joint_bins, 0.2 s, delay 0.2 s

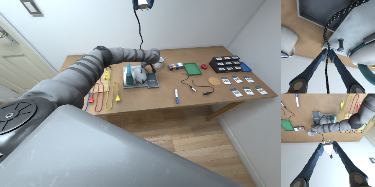R joints 118 -6 -68 69 134 -118 79, 484 192 1327, 33 29 -90, -66 75 0, 33. L joints 77 23 -99 64 73 -90 127, 740 284 836, 42 45 -79, -73 68 0, 5. Camera 85 28 1415, 51 22 -83, 40 -92 0

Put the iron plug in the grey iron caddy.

130 125 129 118 128 126 123 0 129 139 127 151 129 117 141 0
